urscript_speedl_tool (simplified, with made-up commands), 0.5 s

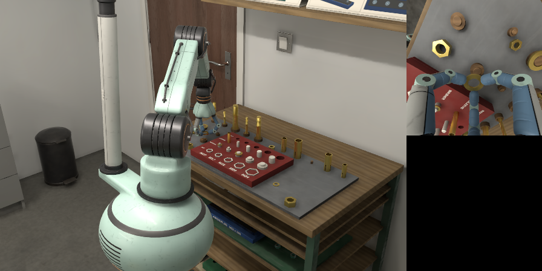R -15 808 1675, 0 100 1, 63 -1 77, 30, tips 0 -24 132, 19 11 133, -20 11 132. Base. Camera 1681, -1 44 90, 100 3 0

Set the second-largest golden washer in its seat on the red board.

speedl(in_tool([-0.199, -0.046, -0.064, 0.00, 0.00, 0.13]), a=5)
rq_move(229)
set_thumb([0.000, 0.000, 0.000])
set_index([0.000, 0.000, 0.000])
set_middle([0.000, 0.000, 0.000])
set_base([0.000, 0.000, 0.000])
